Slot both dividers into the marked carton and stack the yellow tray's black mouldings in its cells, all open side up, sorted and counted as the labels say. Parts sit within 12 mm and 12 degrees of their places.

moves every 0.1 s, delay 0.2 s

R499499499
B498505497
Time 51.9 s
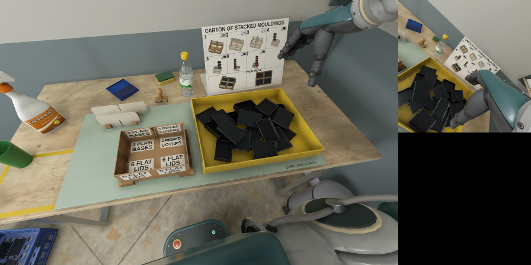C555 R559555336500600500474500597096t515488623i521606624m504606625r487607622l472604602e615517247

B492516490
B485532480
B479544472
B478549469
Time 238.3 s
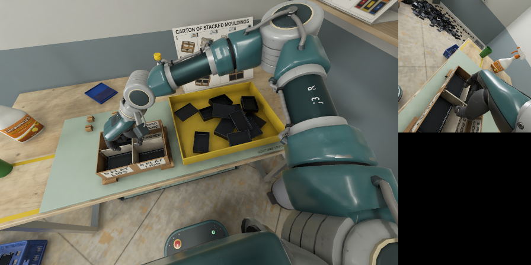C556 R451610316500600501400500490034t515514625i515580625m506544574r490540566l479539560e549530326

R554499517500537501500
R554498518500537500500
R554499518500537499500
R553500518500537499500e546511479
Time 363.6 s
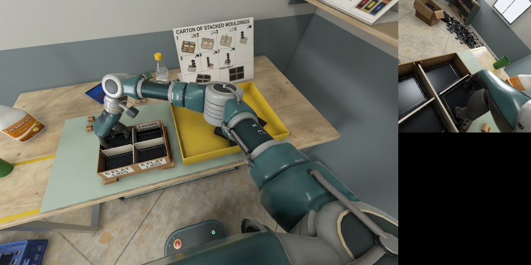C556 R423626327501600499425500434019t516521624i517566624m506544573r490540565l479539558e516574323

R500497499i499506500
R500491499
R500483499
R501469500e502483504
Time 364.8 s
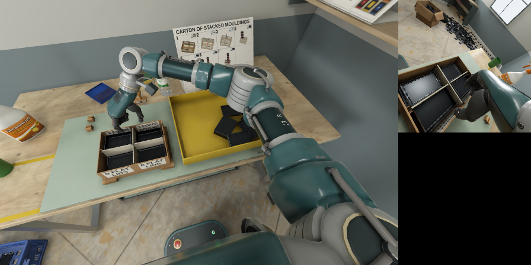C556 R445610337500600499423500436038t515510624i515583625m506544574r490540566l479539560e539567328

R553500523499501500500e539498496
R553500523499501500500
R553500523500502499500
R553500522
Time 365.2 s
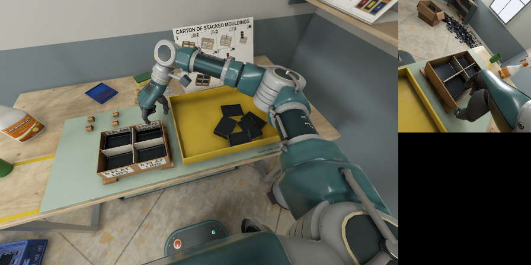C556 R467610346499600499422498438038t515510624i515583625m506544574r490540566l479539560e556567326

R553499522500501499500e530497491
R553500522500501500500e528496491
R553500523500502500500e525496491
R553500522e521497492
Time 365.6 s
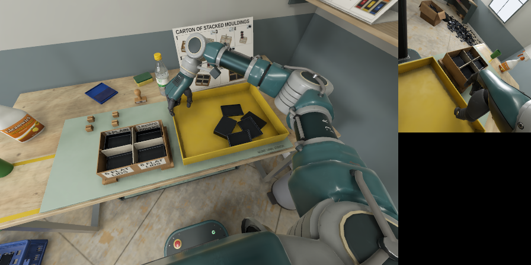C556 R491610357499600499420499439038t515510624i515583625m506544574r490540566l479539560e569566323

R553499522
R553499522500501500500
R552500522500502500500
R552500522
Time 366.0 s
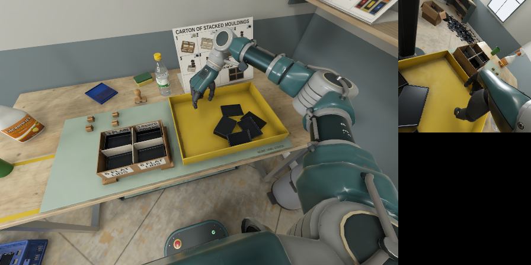C556 R510610365499600499420498441038t515510624i515583625m506544574r490540566l479539560e577565319

R552501521500501499500e503494500
R547508519500501499500
R539517516500502499500
R523529509
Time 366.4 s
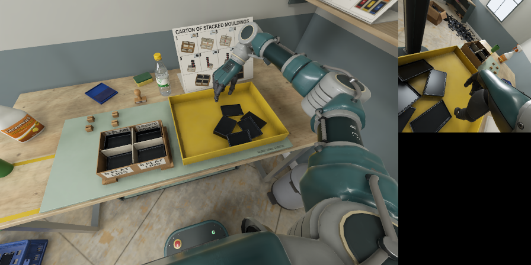C556 R531611374498600499418498442038t515510624i515583625m506544574r490540566l479539560e580564318

R509535503
R501526499
hold
hold
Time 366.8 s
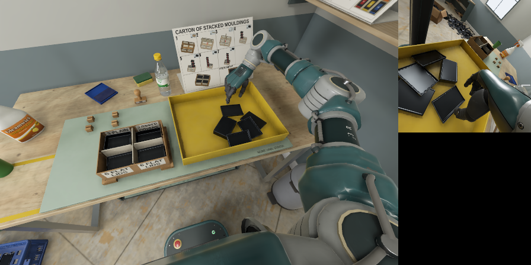C556 R540623378498600499417498444038t515510624i515583625m506544574r490540566l479539560e577569318

R499499498
hold
hold
hold
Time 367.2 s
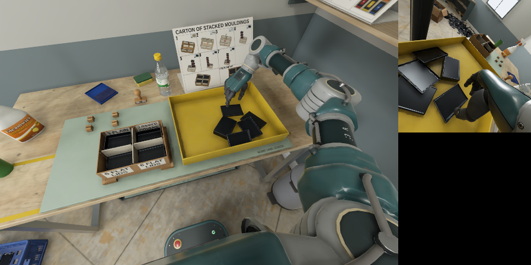C556 R540623378499600499417498444038t515510624i515583625m506544574r490540566l479539560e578569318

R498499498
hold
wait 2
R498510499
R498522499501501499500
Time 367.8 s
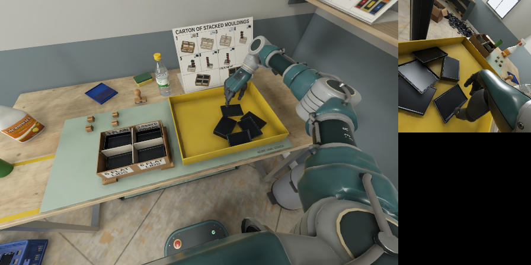C556 R540623378499600499417498444038t515510624i515583625m506544574r490540566l479539560e578569318

R498529499
R499525499
R499518498
R499511498
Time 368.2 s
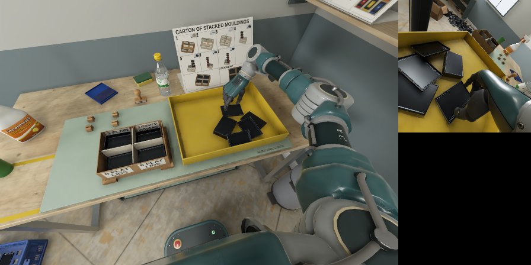C556 R539634378499600500417499445038t515510624i515583625m506544574r490540566l479539560e575573318

hold
R499501499
hold
hold
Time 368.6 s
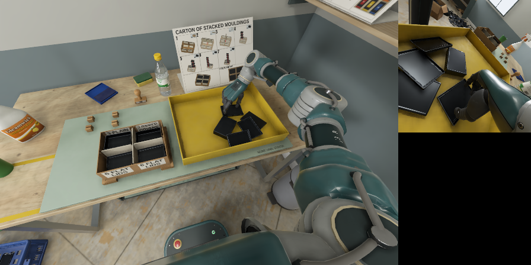C556 R539636379499600500417499445038t515510624i515583625m506544574r490540566l479539560e574574318

Rt499493500i499506500
Rt499493501i499503500
Rt499493501i499508499
Rt499494500i499508499
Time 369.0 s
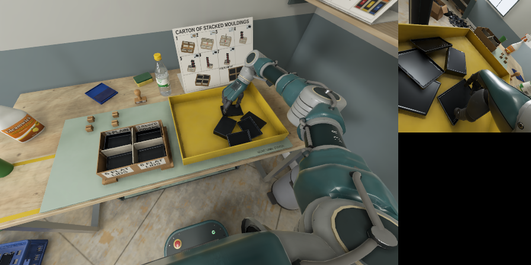C556 R539636379499600500417499444045t514505624i514586625m506544574r490540566l479539560e574574319

Rt499493500i499508499
Rt498492499i499508499
Rt497491499
Rt495487497i500506499
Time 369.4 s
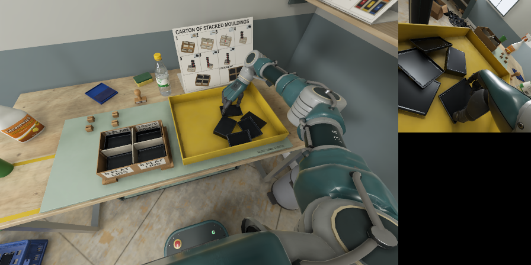C556 R539636379499600500417499444052t513501625i513591625m506544574r490540566l479539560e574574318

Rt495483495
Rt496485496i501506500
Rt499490497i502506500
Rt501493498
